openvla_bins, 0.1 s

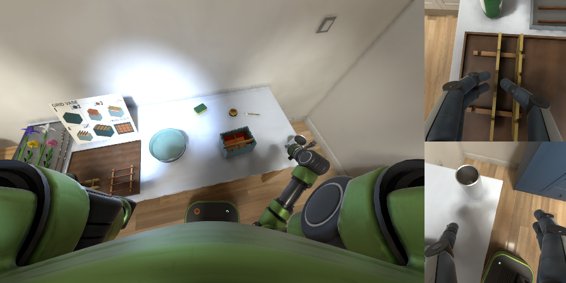R 446 80 744, 49 24 84, 50 72 -49, 126, tips 0 -75 146, 12 74 147, -12 74 147. L -789 275 811, -40 58 71, -21 -81 54, 17, tips 0 17 145, 12 -17 147, -12 -16 146. Base. Camera 909, 0 -48 -88

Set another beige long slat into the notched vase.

128 128 128 128 128 128 255 128 128 128 128 128 128 128 128 128 128 129 129 128 128 128 34 128 128 128 128 128 128 128 128 128 128 128 128
